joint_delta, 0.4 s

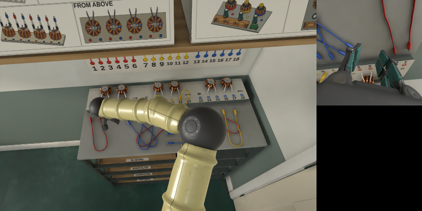R joints 121 11 55 103 97 52 -84, 740 126 81, 31 7 -95, 15 98 13, 50. Torso joints 589. Base. Camera 302 -233 965, 53 13 -84, 20 -98 -3

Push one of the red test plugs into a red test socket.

R442456562403610600179500 B500500500
